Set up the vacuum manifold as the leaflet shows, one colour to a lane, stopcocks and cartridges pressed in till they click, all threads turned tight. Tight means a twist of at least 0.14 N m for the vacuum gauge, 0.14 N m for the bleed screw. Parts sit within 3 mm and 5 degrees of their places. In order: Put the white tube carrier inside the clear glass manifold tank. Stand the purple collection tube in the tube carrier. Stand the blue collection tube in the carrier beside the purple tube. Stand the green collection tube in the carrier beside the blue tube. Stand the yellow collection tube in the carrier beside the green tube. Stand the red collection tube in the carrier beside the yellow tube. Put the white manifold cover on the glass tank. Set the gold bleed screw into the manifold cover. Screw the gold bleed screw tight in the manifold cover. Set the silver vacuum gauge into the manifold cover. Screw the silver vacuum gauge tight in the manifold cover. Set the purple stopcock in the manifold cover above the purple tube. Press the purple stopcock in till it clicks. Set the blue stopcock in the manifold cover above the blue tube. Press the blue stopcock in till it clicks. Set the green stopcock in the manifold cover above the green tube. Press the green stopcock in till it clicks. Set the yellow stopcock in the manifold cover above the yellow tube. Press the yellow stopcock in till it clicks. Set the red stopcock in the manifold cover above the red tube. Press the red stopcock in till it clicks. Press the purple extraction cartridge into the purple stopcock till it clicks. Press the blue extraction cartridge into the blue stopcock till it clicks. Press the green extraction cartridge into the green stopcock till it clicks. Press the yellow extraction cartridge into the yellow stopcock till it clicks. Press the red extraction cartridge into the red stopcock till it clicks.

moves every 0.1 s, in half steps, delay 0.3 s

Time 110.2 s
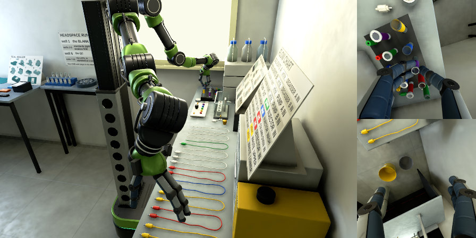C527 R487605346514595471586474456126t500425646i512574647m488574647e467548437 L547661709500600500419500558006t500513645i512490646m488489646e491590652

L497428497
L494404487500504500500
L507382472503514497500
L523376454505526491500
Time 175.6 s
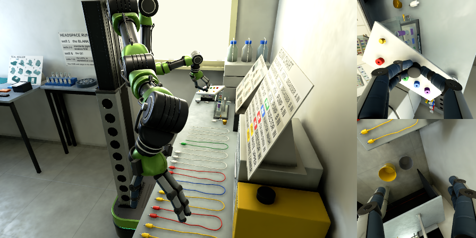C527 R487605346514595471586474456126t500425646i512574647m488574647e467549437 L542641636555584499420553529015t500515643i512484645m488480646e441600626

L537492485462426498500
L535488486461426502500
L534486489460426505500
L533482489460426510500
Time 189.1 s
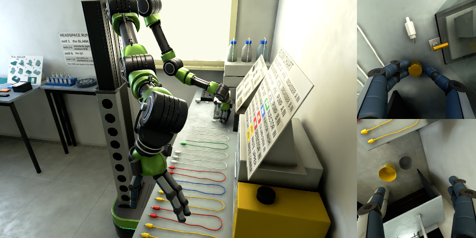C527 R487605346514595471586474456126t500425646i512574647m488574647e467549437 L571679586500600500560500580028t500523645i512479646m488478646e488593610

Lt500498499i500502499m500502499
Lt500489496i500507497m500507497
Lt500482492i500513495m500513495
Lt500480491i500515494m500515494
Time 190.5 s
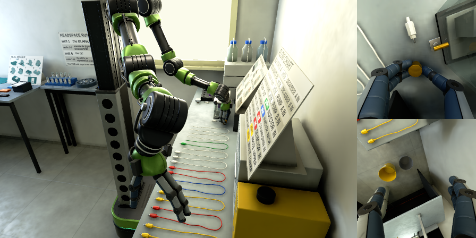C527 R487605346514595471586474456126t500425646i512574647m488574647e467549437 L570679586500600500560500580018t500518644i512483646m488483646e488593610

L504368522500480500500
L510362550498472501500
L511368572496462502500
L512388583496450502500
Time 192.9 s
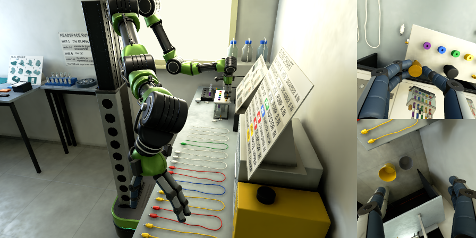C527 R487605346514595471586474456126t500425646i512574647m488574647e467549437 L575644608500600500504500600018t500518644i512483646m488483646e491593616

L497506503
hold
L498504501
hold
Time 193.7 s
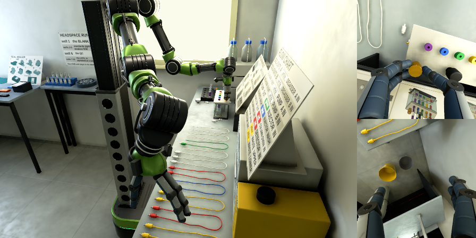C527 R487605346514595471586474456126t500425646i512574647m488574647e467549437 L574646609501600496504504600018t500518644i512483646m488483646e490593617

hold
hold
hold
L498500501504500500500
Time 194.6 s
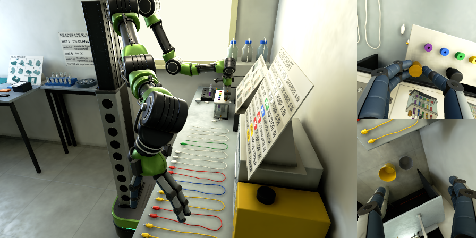C527 R487605346514595471586474456126t500425646i512574647m488574647e467549437 L574647608500600498506502600018t500518644i512483646m488483646e490593617

L499498503501634497500
L499498503499636498500
L499498503499636498500
L499498503499630498500
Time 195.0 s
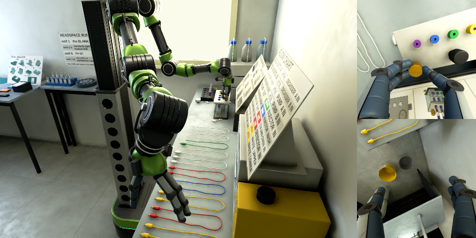C527 R487605346514595471586474456126t500425646i512574647m488574647e467549437 L574647608499600500568501573018t500518644i512483646m488483646e480597619

L499498503498596496500
hold
L499498503498522496500
hold
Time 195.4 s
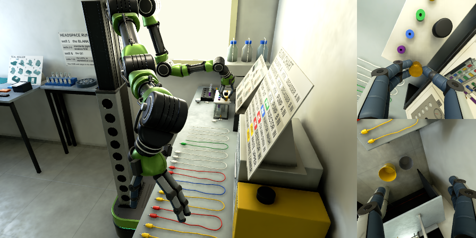C527 R487605346514595471586474456126t500425646i512574647m488574647e467549437 L574647608498600500598502519018t500518644i512483646m488483646e474599622

hold
hold
Lt500492498i500507498m500507498
L497496503t500501500i500501500m500501500
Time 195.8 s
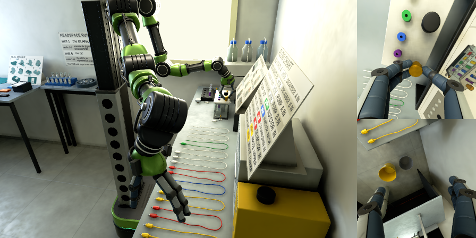C527 R487605346514595471586474456126t500425646i512574647m488574647e467549437 L575646608500600500600500503018t500518644i512483646m488483646e472599623

Lt500501500i500499500m500499500
L497496503500492500500t500502500i500497500m500497500
L497498503501454502500t500502500
L498498501501410502500m500498500
L499498503500376500500
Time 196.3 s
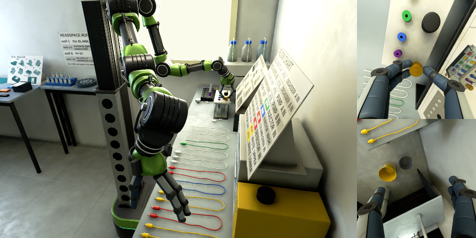C527 R487605346514595471586474456126t500425646i512574647m488574647e467549437 L574646608500600500600500503022t500521645i512482646m488482646e472599624

L499498503500358500500
L500498504501352497500
L500498504502350499500i500498500m500498500
L499498503502350499500
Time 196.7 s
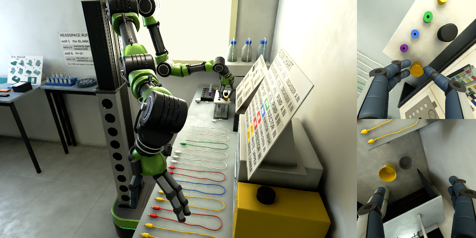C527 R487605346514595471586474456126t500425646i512574647m488574647e467549437 L574646608499600499583501555026t500523645i512480646m488480646e477598621

L499496503502358499500t500501500i500497500m500498500
L497496503503396501500m500498500
hold
hold
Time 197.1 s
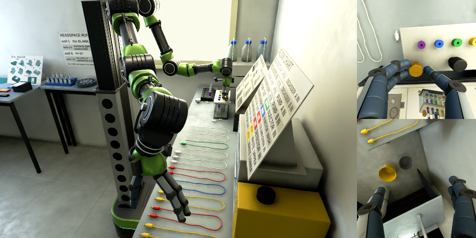C527 R487605346514595471586474456126t500425646i512574647m488574647e467549437 L574646608500600499517501599027t500523645i512478646m488478646e488594617

L497498503500494500500t500501500
hold
hold
hold
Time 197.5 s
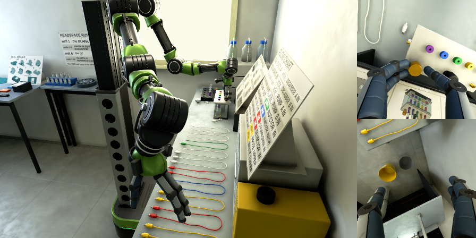C527 R487605346514595471586474456126t500425646i512574647m488574647e467549437 L574646609500600500491500600030t500524645i512477646m488477646e492592616

L501502502t500497500i500504500m500504500
L501504502
Li500504500m500504500
Lt500497500i500504500m500504500
Lt500497500i500499500m500504500
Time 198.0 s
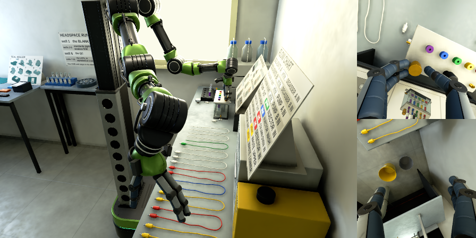C527 R487605346514595471586474456126t500425646i512574647m488574647e467549437 L574646609500600500491500600030t500524645i512477646m488477646e493592616

L498500501500508500500t500497501i500499500m500501500
L499500503500544500500t500501501i500501500
L499500503500588500500t500495498i500506498m500505498
L499500503500624500500t500487494i500512496m500511496
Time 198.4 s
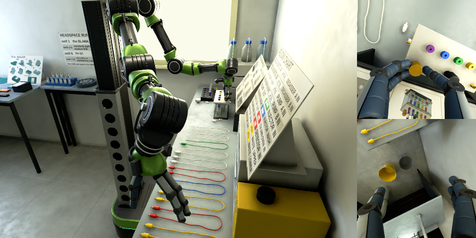C527 R487605346514595471586474456126t500425646i512574647m488574647e467549437 L574646608500600500492500600022t500520645i512480647m488481647e493592616

L498498501499642498500t500484493i500513496m500512496
L498498501499648498500t500484493i500514496m500512496
L496498502499650498500t500484493i500514495m500512495
L497498503501650497500m500512496
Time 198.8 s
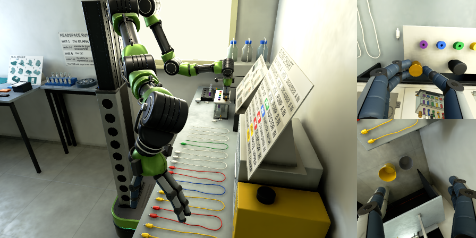C527 R487605346514595471586475456126t500425646i512574647m488574647e467549437 L575647608499600499536501593019t500519644i512482646m488483646e487594617

L499498503500642496500
L500498504500602496500
L500496504498558496500
L499496503498524496500
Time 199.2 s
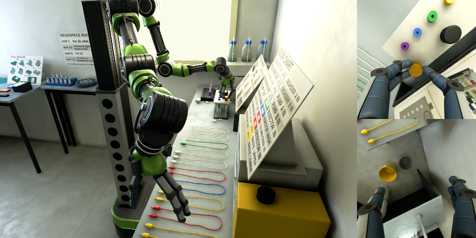C527 R487605346514595471586474456126t500425646i512574647m488574647e467549437 L575647608498600500596502528018t500519644i512483646m488484646e474599622

hold
hold
hold
hold
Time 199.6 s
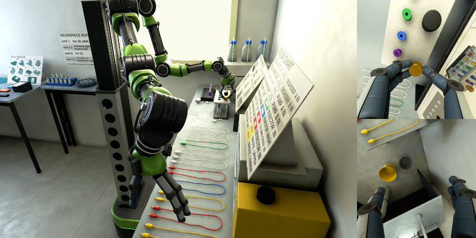C527 R487605346514595471586474456126t500425646i512574647m488574647e467549437 L575647608500600500600500503018t500519644i512482646m488484646e472599623

Lt500492497i500507498m500506498
L497496503t500501500i500501500m500501500
Lt500502500i500499500m500498500
L497496503500492500500t500502500i500497500m500497500
L497498503500454500500t500502500i500497500m500497500
L497498503501410502500
L497500503500374500500
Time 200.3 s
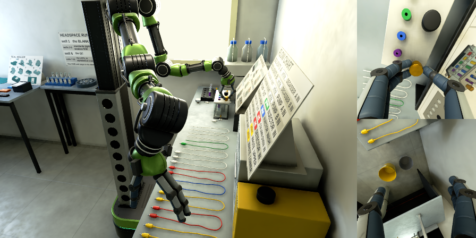C527 R487605346514595471586474456126t500425646i512574647m488574647e467549437 L575647608500600500600500503022t500521645i512481646m488482646e472599623

L499498503500356500500
L500496504501350497500
L500496504502348499500
L499496503502348499500
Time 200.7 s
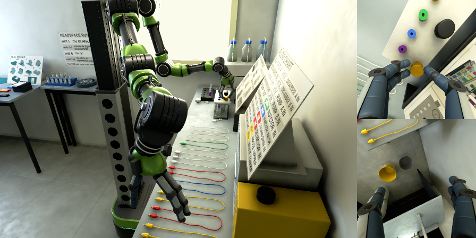C527 R487605346514595471586474456126t500425646i512574647m488574647e467549437 L574647608499600499588501547026t500523645i512479646m488480646e477598621

L499496503502356499500t500499500i500499500m500498500
L499496503503394501500t500500501i500498500m500497500
L498498505503440501500t500501500
Lt500501500
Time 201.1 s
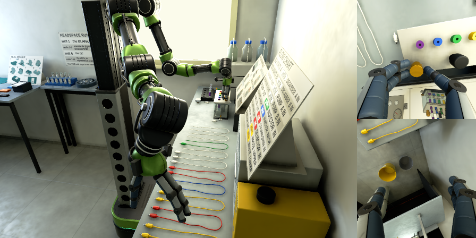C527 R487605346514595471586474456126t500425646i512574647m488574647e467549437 L574646608500600499524501597026t500523645i512479646m488480646e489594617

Lt500501500
L498498501500498500500m500499500
L498498501
hold
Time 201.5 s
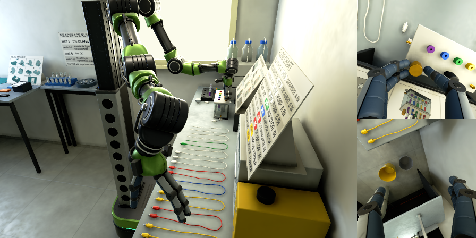C527 R487605346514595471586474456126t500425646i512574647m488574647e467549437 L574646609500600500489500599029t500524645i512477646m488478646e493592616

hold
L499500503t500496500i500504500m500504500
hold
Li500504500
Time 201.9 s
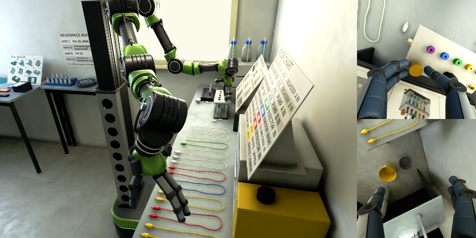C527 R487605346514595471586474456126t500425646i512574647m488574647e467549437 L574646609500600500488500599030t500524645i512477646m488477646e493592615

L496500502t500496500i500504500m500504500
Lt500501500i500504500m500504500
L498500501498508501500i500504500m500499500
L498500501498546501500t500499500i500501500m500499500
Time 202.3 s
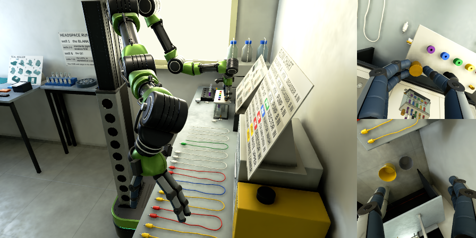C527 R487605346514595471586474456126t500425646i512574647m488574647e467549437 L574646609500600500488500599024t500521645i512480646m488480646e493592615

L499500503497590499500t500491498i500504499m500504499
L499500503499626498500t500484495i500509497m500511497
L499500503499644498500t500488496i500507498m500508498
L499498503501650497500t500489496i500508497m500510497
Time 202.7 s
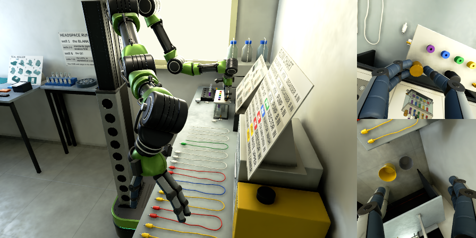C527 R487605346514595471586474456126t500425646i512574647m488574647e467549437 L574647608499600499507501600022t500521645i512483647m488481646e490593616

L499498503501652497500t500487494i500509496m500511496
L498498501501652497500t500485494i500511496m500512496
L500498500500644496500t500483493i500512495m500513495
L500498500498604496500m500514495
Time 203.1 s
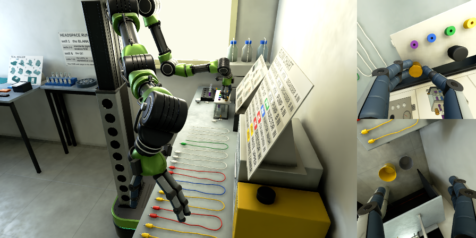C527 R487605346514595471586474456126t500425646i512574647m488574647e467549437 L574647608498600499576502565019t500519645i512484646m488482646e478597620

L500498500498560496500
hold
hold
hold
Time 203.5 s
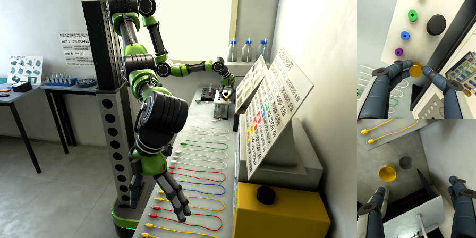C527 R487605346514595471586474456126t500425646i512574647m488574647e467549437 L575647608499600500600501506018t500518645i512484646m488482646e473599623

hold
L498496501t500491497i500506498m500507498
Lt500501500i500501500m500501500
Lt500502500i500499500m500499500
L498496501500492500500t500503500i500497500m500497500
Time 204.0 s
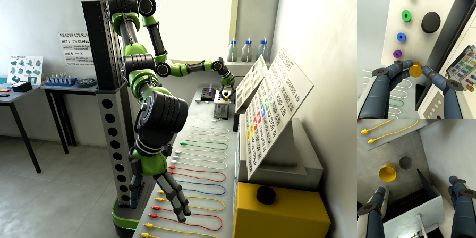C527 R487605346514595471586474456126t500425646i512574647m488574647e467549437 L575647608500600500600500503019t500519645i512484646m488482646e472599623

L497498503500454500500t500503500i500496500m500496500
L497498503500408500500
L498500505500372500500
L500498504500354500500i500498500
L500496504502348499500
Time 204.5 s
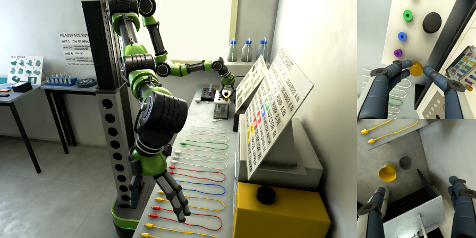C527 R487605346514595471586474456126t500425646i512574647m488574647e467549437 L575646608500600500600500508024t500522645i512481646m488480646e473599623

L500496504502346499500i500498500
L499496503502346499500i500498500
L497498503502352499500t500501500m500499500
L497496503503392501500
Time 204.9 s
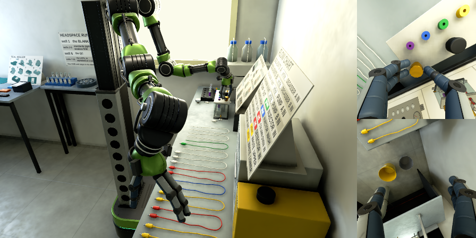C527 R487605346514595471586474456126t500425646i512574647m488574647e467549437 L574647608499600499561502579028t500524645i512479646m488477647e482596619

L498496505503438501500
hold
hold
hold
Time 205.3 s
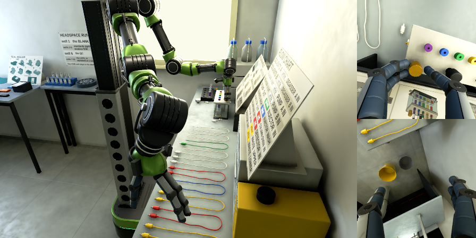C527 R487605346514595471586474456126t500425646i512574647m488574647e467549437 L574646608500600499492501600030t500524645i512477646m488477647e493592616

hold
L498502501t500496500i500505500m500505500
L498504501
Lt500496500m500505500
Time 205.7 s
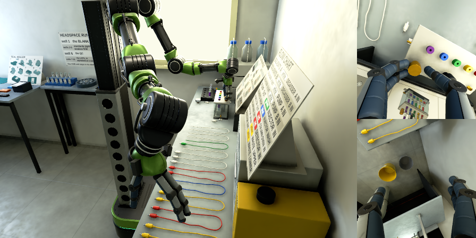C527 R487605346514595471586474456126t500425646i512574647m488574647e467549437 L574646609500600500486500599030t500524645i512477646m488477647e493592616

Lt500496500i500505500m500501500
Lt500496500i500499500m500499500
L497500503500508500500t500498500i500499500
L499500503500546500500t500495498i500505498m500507498
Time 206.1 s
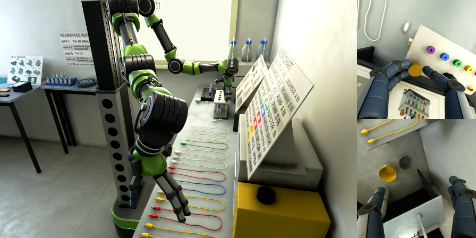C527 R487605346514595471586474456126t500425646i512574647m488574647e467549437 L574647608500600500486500599024t500521645i512480647m488480647e493592615

L498500501500592500500t500488495i500513496m500513496
L498500501500628500500t500483492i500517494m500517494
L498498501499646498500t500489496i500511497m500511497
L498498501499652498500t500487495i500510496m500511496
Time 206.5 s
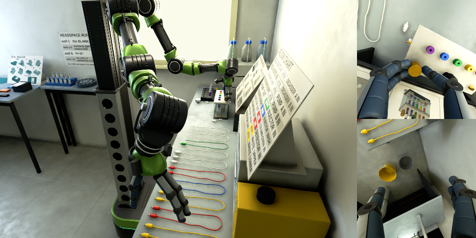C527 R487605346514595471586474456126t500425646i512574647m488574647e467549437 L574647609500600500491500600022t500519645i512480647m488479647e493592616

L498498501499654498500t500485494i500511496m500512496
L498498501499654498500t500483493i500513495m500513495
L498498501500646496500
L498498501500606496500
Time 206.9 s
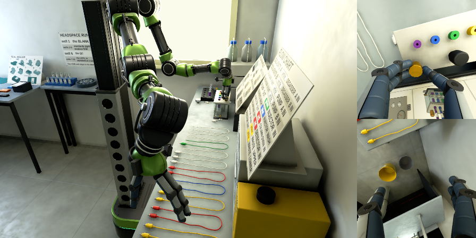C527 R487605346514595471586474456126t500425646i512574647m488574647e467549437 L574647608499600499568502573018t500519645i512483646m488483646e479597620

L498498501497562495500
hold
L499498503497508499500
hold
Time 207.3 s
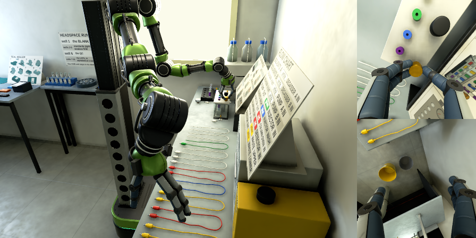C527 R487605346514595471586474456126t500425646i512574647m488574647e467549437 L575647608499600501600501509018t500518644i512484646m488483646e472599623

Lt500488495i500508497m500509497
Lt500494498i500504499m500504499
L499496503t500500501i500501500m500501500
Lt500502500i500499500m500499500
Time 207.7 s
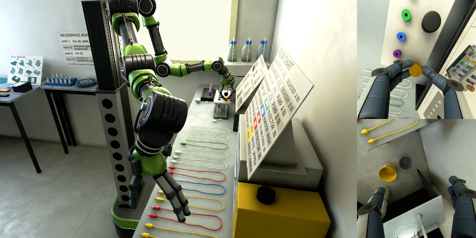C527 R487605346514595471586474456126t500425646i512574647m488574647e467549437 L575647608500600500600500503018t500518644i512483646m488483646e472599623

Lt500503500i500498500m500498500
L497498503500474500500t500503499i500497499m500497499
L497498503500430500500
L496498502501388502500t500501500i500498500
L497498503500360500500i500497500m500498500
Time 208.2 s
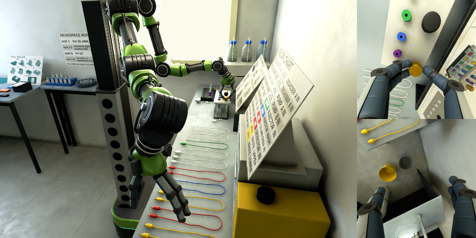C527 R487605346514595471586474456126t500425646i512574647m488574647e467549437 L575647608500600499600500503023t500521645i512481646m488480647e472599623

L499498503502350499500t500501501i500497501m500498501
L500498504502346499500
L502496504502346499500
L500496504502346499500
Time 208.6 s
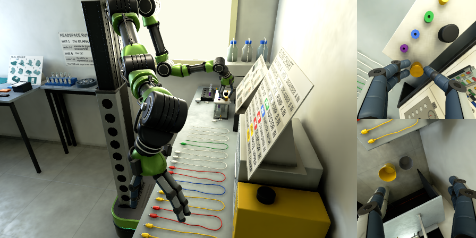C527 R487605346514595471586474456126t500425646i512574647m488574647e467549437 L574647608499600499582502557027t500523645i512479646m488478646e478598620

L497496503503370501500t500501500
L497496503503416501500
hold
L497498503
